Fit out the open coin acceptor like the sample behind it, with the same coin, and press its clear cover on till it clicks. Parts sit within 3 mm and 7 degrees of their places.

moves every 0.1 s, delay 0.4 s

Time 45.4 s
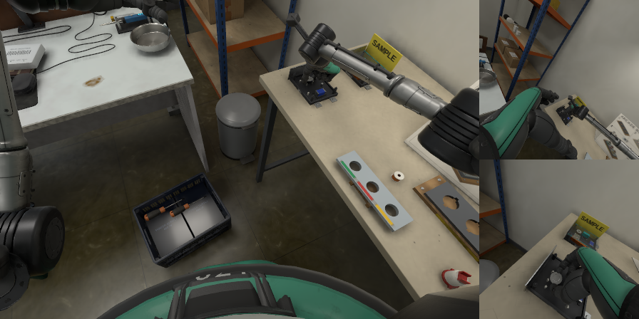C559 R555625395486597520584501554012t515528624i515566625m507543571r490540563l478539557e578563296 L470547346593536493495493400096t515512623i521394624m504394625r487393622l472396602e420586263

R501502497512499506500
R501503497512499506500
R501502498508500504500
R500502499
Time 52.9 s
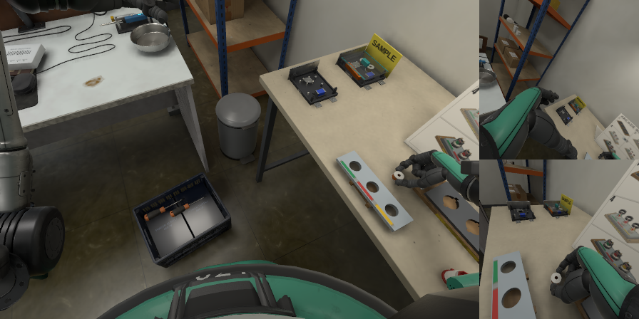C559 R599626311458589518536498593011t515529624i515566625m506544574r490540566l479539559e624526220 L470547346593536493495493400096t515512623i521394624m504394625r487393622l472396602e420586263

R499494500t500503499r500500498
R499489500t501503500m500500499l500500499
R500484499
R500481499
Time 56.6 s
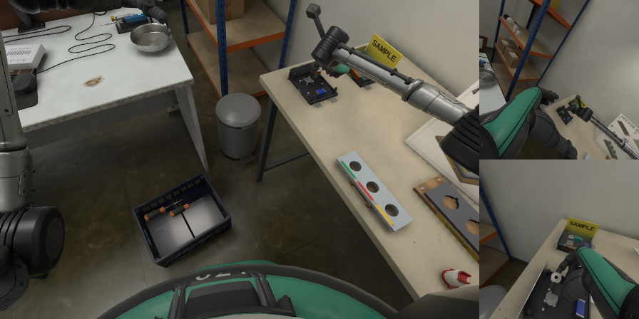C559 R562619399482589542591499542009t515530624i515564625m506544571r490540562l478539557e585563292 L470547346593536493495493400096t515512623i521394624m504394625r487393622l472396602e420586263

R501503500501501500500
R501507500
R501508500
R500506500
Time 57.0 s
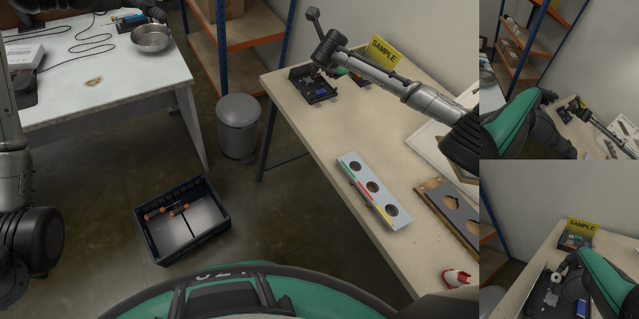C559 R562620399482589542591498542009t515530624i515564625m506544571r490540562l478539557e585564292 L470547346593536493495493400096t515512623i521394624m504394625r487393622l472396602e420586263

R500504500t499503499r500501500
R500504499500500501500
hold
hold
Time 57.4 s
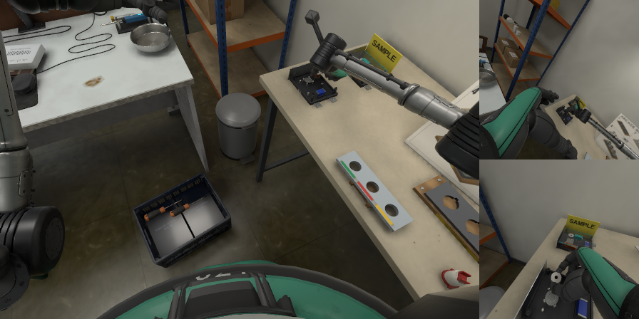C559 R563622399482589543591498541008t515530624i515564625m506544571r490540562l478539557e584565292 L470547346593536493495493400096t515512623i521394624m504394625r487393622l472396602e420586263

Ri500499500
hold
hold
hold
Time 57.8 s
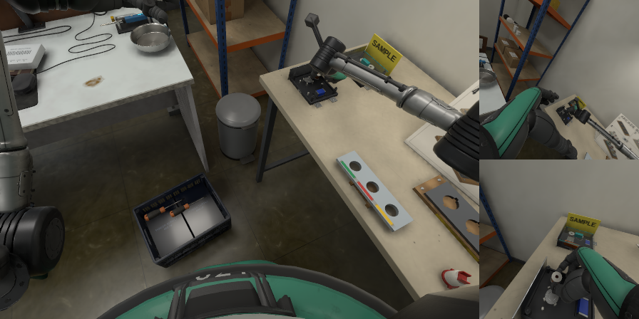C559 R562624399482588543591499541008t514531624i515563625m506544571r490541562l478539557e584565292 L470547346593536493495493400096t515512623i521394624m504394625r487393622l472396602e420586263

hold
hold
R500498500500500499500
R500496500500500498500
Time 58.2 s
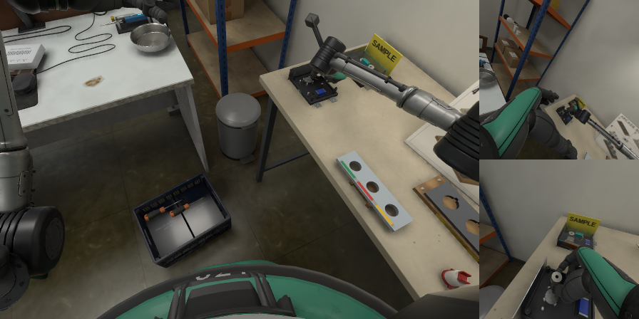C559 R562624399482588543591499541008t514531624i515563625m506544571r490541562l478539557e584565292 L470547346593536493495493400096t515512623i521394624m504394625r487393622l472396602e420586263

R499493501499499498500t501502500
R499491501499499498500
hold
R499497500500500499500i500498500
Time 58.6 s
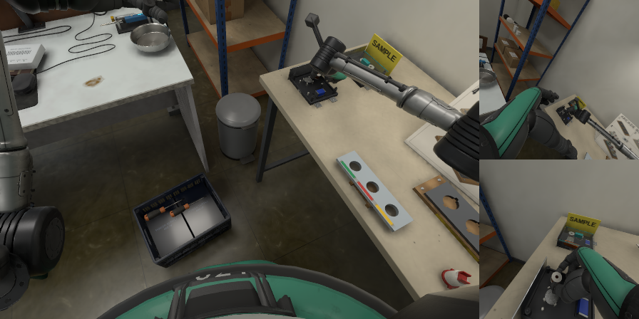C559 R562623399482589543591498541008t514531624i515563625m506544571r490541562l478539557e584565292 L470547346593536493495493400096t515512623i521394624m504394625r487393622l472396602e420586263

Rt500502499
hold
Rt500503499
hold
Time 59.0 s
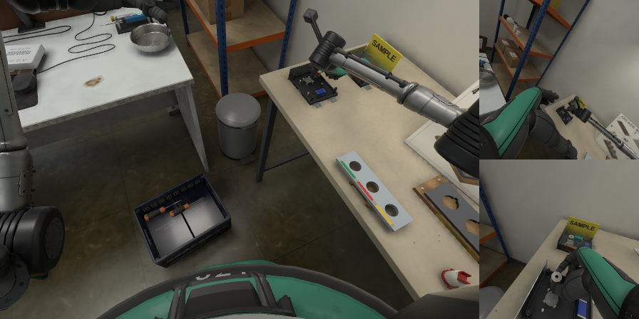C559 R562621399484589542591497542008t515531624i515563625m506544571r490541562l478539557e584564293 L470547346593536493495493400096t515512623i521394624m504394625r487393622l472396602e420586263

hold
R500503499500500501500i500497499
R500506498501500502500
R500507498
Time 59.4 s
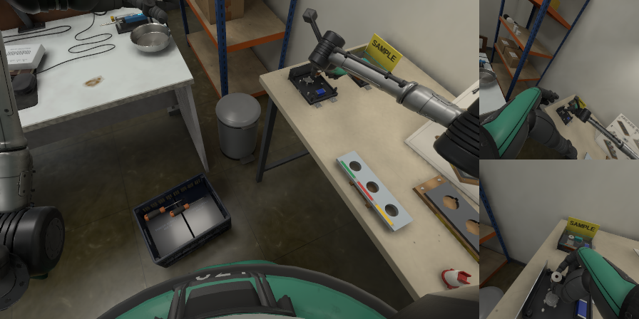C559 R562621399484589542591496542007t515531624i515563625m506544571r490541562l478539557e584564293 L470547346593536493495493400096t515512623i521394624m504394625r487393622l472396602e420586263

R501505499
R500504499
R500503499
R500502500
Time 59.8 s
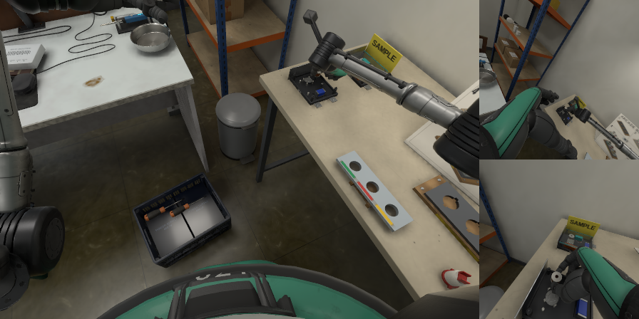C559 R562622399483589543591497542007t515531624i515563625m506544571r490541562l478539557e584565292 L470547346593536493495493400096t515512623i521394624m504394625r487393622l472396602e420586263

hold
R500500500
hold
hold
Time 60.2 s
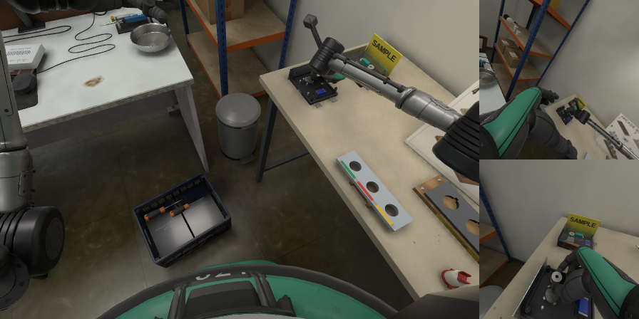C559 R562624398483589543591497542007t515531624i515563625m506544571r490541562l478539557e584565292 L470547346593536493495493400096t515512623i521394624m504394625r487393622l472396602e420586263

Rt500501500i500499500
Rt499500500i500499500
Rt500499500i500501500
Rt500498500i500502500
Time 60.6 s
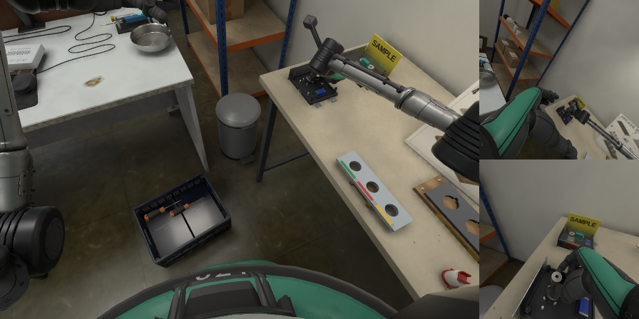C559 R562624399483589543591497542007t514531624i515563625m506544571r490541562l478539557e584565292 L470547346593536493495493400096t515512623i521394624m504394625r487393622l472396602e420586263

Rt500497500i500503500
Rt500497500
Rt500497500
Rt500496501
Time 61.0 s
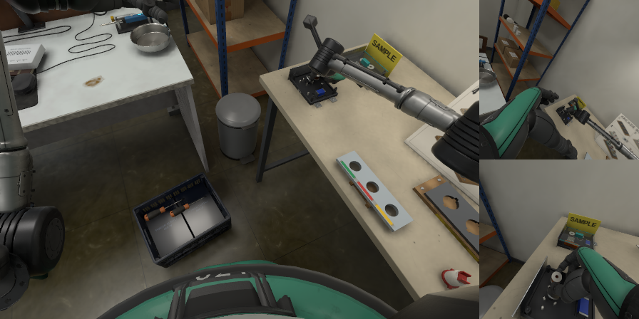C559 R562624399483589543591497542008t514531624i515564625m506544571r490541562l478539557e584565292 L470547346593536493495493400096t515512623i521394624m504394625r487393622l472396602e420586263

R499498500
R499495500
R500489499t500496501
R501484498t500497500
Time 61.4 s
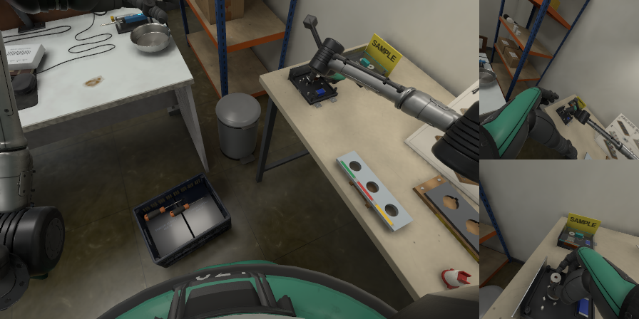C559 R562624399483589543591497542011t514530623i515566625m506544571r490541562l478539557e584565292 L470547346593536493495493400096t515512623i521394624m504394625r487393622l472396602e420586263

R503479494m500500501r500500501l500500501e513491498
R505477489t501500500i500501500m500500502r500500502l500500502
R507479487m500500502
R506485488499500501500m500500502r500500502
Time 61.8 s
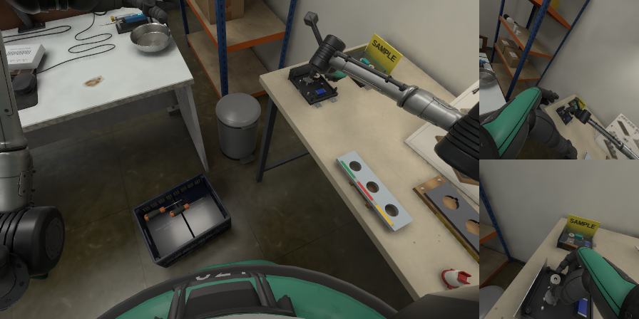C559 R562621398483589543591497542014t514526624i515566625m506544571r490541562l478539557e585564292 L470547346593536493495493400096t515512623i521394624m504394625r487393622l472396602e420586263

R504491492m500500502l501500501
Rr500499501
R499500500500500500500
hold
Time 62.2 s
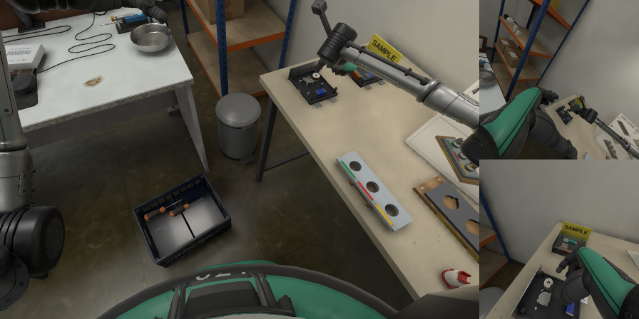C559 R564613394483589543591498542015t515526624i515567625m506544573r490541565l478539558e592561289 L470547346593536493495493400096t515512623i521394624m504394625r487393622l472396602e420586263

R500499500
hold
Rt500497500i500503500
R498500499500502500500
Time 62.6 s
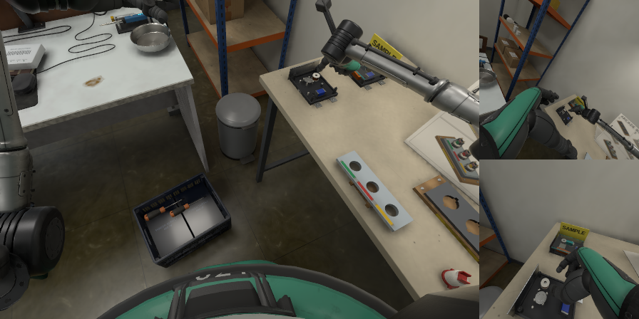C559 R565612393482589543591498542015t515526624i515568626m506544574r490540566l479539559e593561288 L470547346593536493495493400096t515512623i521394624m504394625r487393622l472396602e420586263

R496501499500504500500
R492502499500508500500
R489504499500511500500
R487507498500514500500
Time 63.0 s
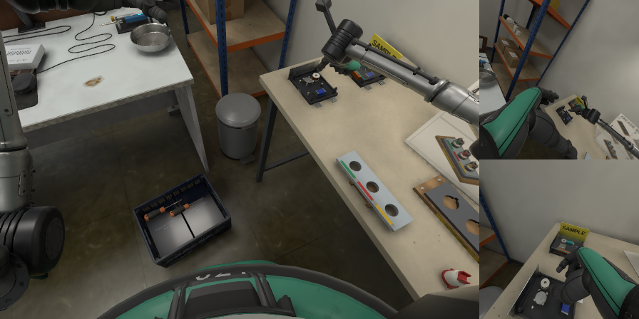C559 R565612393483589543591498541018t515524624i516570626m506544574r490540566l479539559e593561289 L470547346593536493495493400096t515512623i521394624m504394625r487393622l472396602e420586263

R485509497499516500500
R486510497500515500500
R487510497500513500500
R493512498500509499500
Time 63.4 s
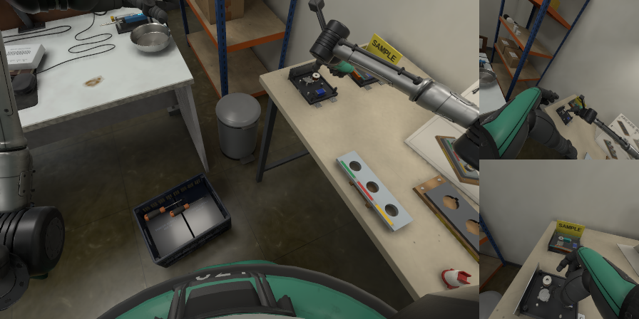C559 R561613393488589545596498528019t515523624i516571626m506544574r490540566l479539559e586563292 L470547346593536493495493400096t515512623i521394624m504394625r487393622l472396602e420586263

R496513499500506499500
R500512500500503500500
R499509500
R501505500
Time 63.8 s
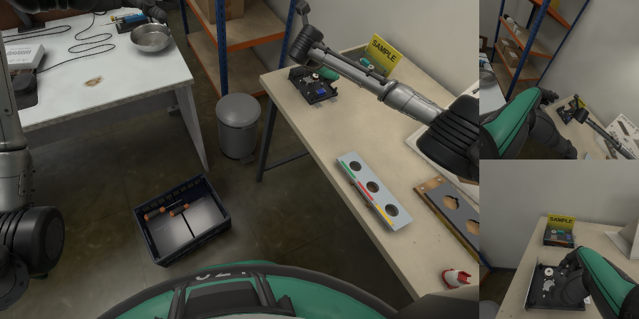C559 R556618391497589546599498511019t515523624i516571626m506544574r490540566l479539559e577566295 L470547346593536493495493400096t515512623i521394624m504394625r487393622l472396602e420586263

hold
hold
hold
hold
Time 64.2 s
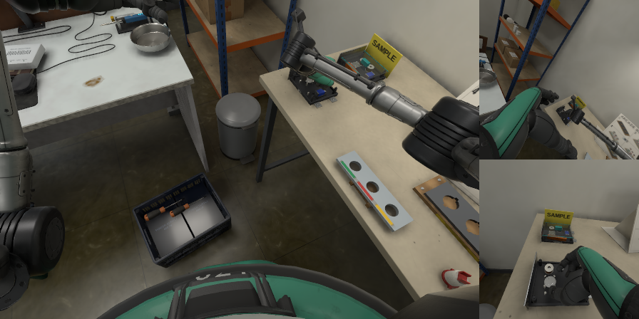C559 R556622392498589546600499508019t515523624i516571626m506544574r490540566l479539559e574567295 L470547346593536493495493400096t515512623i521394624m504394625r487393622l472396602e420586263

R499502499
R498506499e498498501
R498508499
R499506500
R500505500
R502502501
R503501502
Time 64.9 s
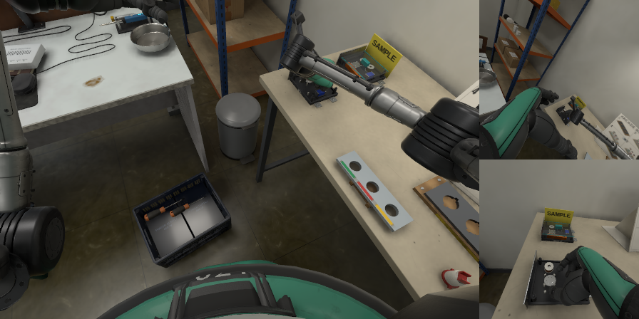C559 R556624391498589546600498508019t515523624i516571626m506544574r490540566l479539559e574567295 L470547346593536493495493400096t515512623i521394624m504394625r487393622l472396602e420586263

R503500502
R502499502
R502499501
R502499501
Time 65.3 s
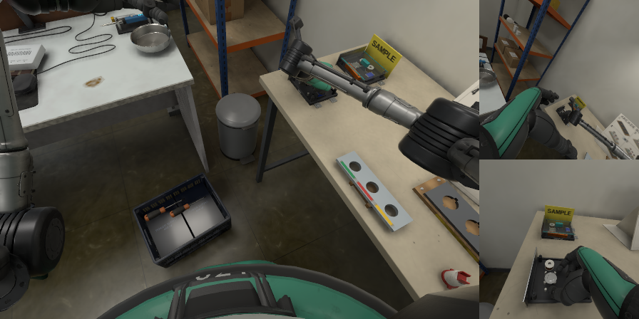C559 R556626392498589546600498508019t515523624i516571626m506544574r490540566l479539559e573567295 L470547346593536493495493400096t515512623i521394624m504394625r487393622l472396602e420586263

hold
R499500500
R497500498
R496499497
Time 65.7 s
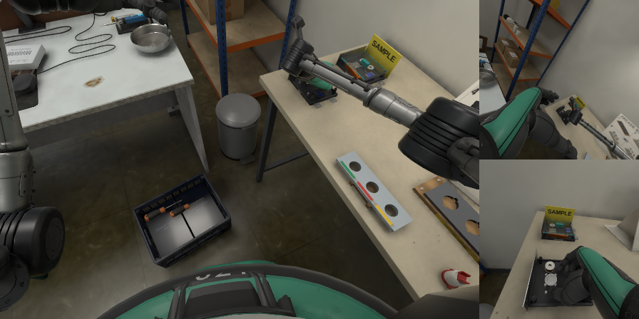C559 R557626392498589546600498508019t515523624i516571626m506544574r490540566l479539559e573567295 L470547346593536493495493400096t515512623i521394624m504394625r487393622l472396602e420586263

R497498497
R498494498
R499490498499500500500
R500484497
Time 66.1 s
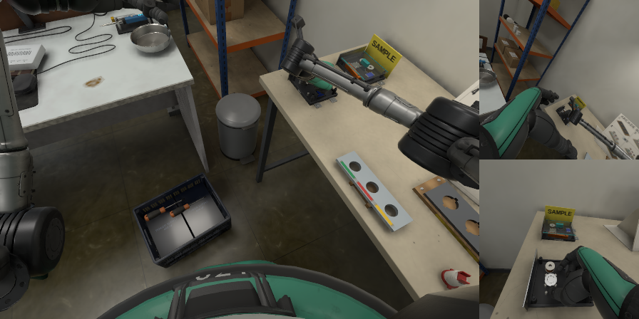C559 R557626392498589546600499508019t515523624i516571626m506544574r490540566l479539559e573567295 L470547346593536493495493400096t515512623i521394624m504394625r487393622l472396602e420586263

R502481495
R505479491
R506481489
R505486489
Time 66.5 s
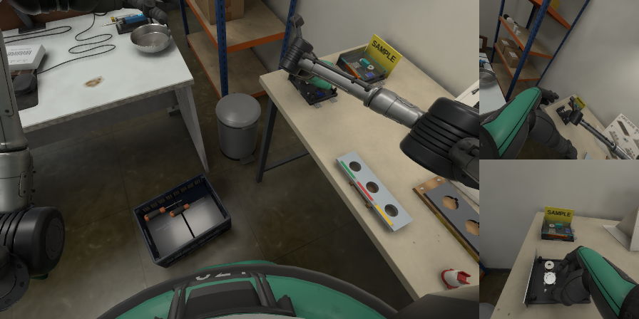C559 R556623391498589545600499508019t515523624i516571626m506544574r490540566l479539559e575567295 L470547346593536493495493400096t515512623i521394624m504394625r487393622l472396602e420586263

R504492492
R502496495
hold
hold
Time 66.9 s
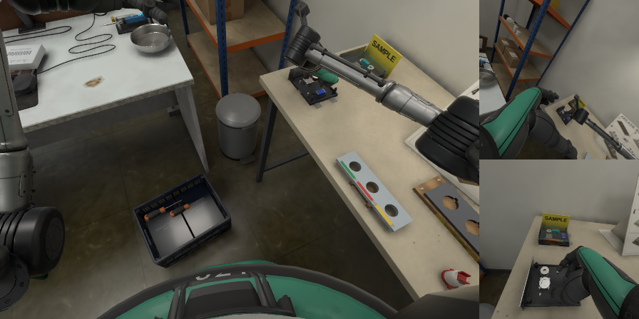C559 R557616388498589545600498508019t515523624i516571626m506544574r490540566l479539559e579566294 L470547346593536493495493400096t515512623i521394624m504394625r487393622l472396602e420586263

hold
R499497497500498500500
R498494492500495500500
R497490483501491500500
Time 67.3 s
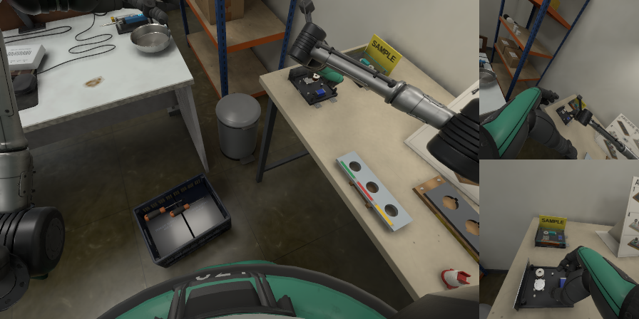C559 R558614386498589545600499508019t515523624i516571626m506544574r490540566l479539559e582565293 L470547346593536493495493400096t515512623i521394624m504394625r487393622l472396602e420586263

R497487476501488500500e530493485
R496486468501485500500
R495486464500483500500
R493490460500481500500
R493493459500481500500
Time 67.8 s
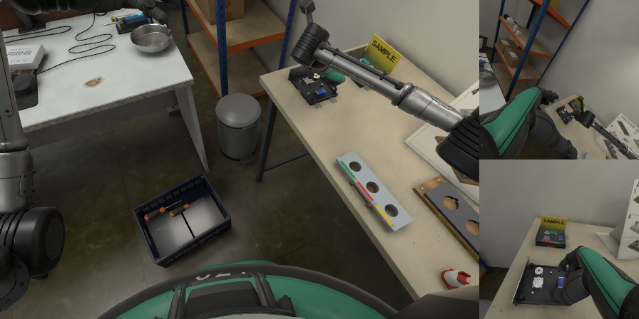C559 R557611382494589545599498517019t515523624i516571626m506544574r490540566l479539559e590564289 L470547346593536493495493400096t515512623i521394624m504394625r487393622l472396602e420586263

R493497459499481501500
R493499462499481501500
R493500469499483500500
R493500476499485500500
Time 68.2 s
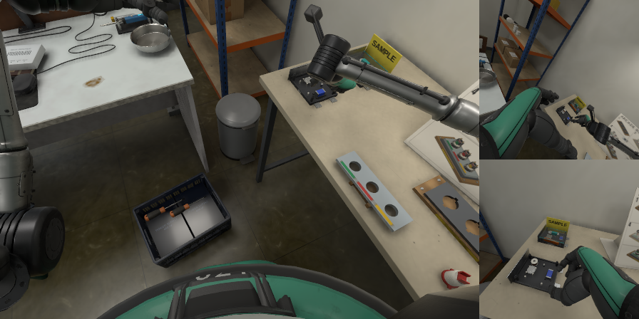C559 R554606368484588544592497539019t515523624i516571626m506544574r490540566l479539559e604560279 L470547346593536493495493400096t515512623i521394624m504394625r487393622l472396602e420586263

R495500479499489500500
R498500479499492500500
R499500482500495500500
R500500487500497500500
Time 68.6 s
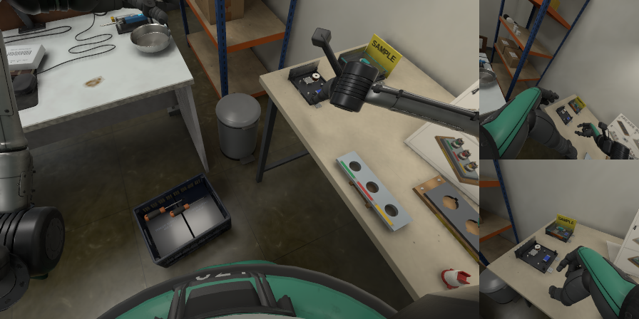C559 R551605354474589538580497560019t515523624i516571626m506544574r490540566l479539559e613554270 L470547346593536493495493400096t515512623i521394624m504394625r487393622l472396602e420586263

R500500493
hold
hold
hold
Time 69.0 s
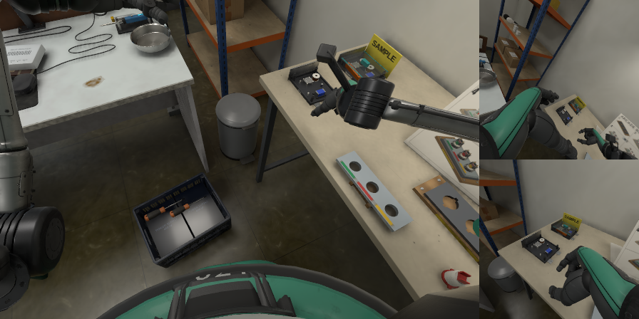C559 R550605346470589535573497568019t515523624i516571626m506544574r490540566l479539559e616550265 L470547346593536493495493400096t515512623i521394624m504394625r487393622l472396602e420586263

hold
B500499498
B499497490
B497495478
B494492465
